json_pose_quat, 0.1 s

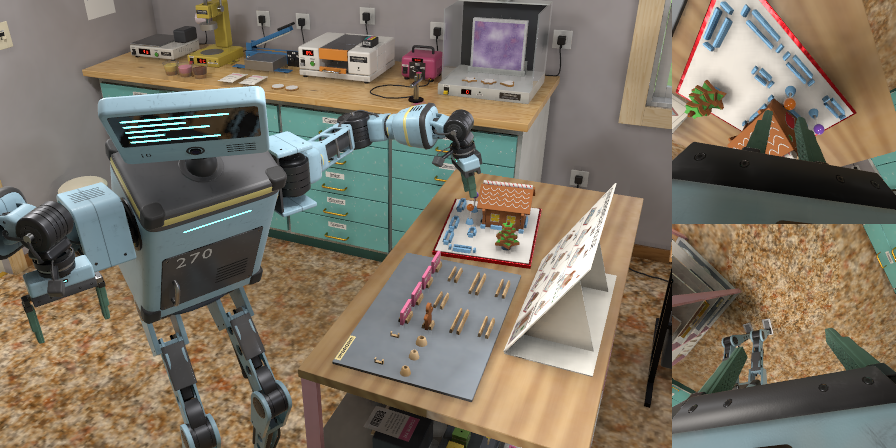R 328 -375 259, 0 0 -100, 0 -100 0, 110. L 195 768 131, 9 20 -98, -93 38 -1, 32. Base. Camera 1457 -500 1012, -74 47 -49, 56 83 -4
{"right": {"position": [0.328, -0.375, 0.259], "rotation": [0.000, -1.000, 0.000, 0.001], "gripper": 0.110}, "left": {"position": [0.195, 0.768, 0.131], "rotation": [0.091, -0.555, 0.825, 0.057], "gripper": 0.032}, "base": [0.000, 0.000, 0.000]}

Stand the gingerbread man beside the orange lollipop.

{"right": {"position": [0.328, -0.375, 0.261], "rotation": [0.000, -1.000, 0.000, 0.000]}, "left": {"position": [0.219, 0.737, 0.163], "rotation": [0.085, -0.586, 0.804, 0.053]}}
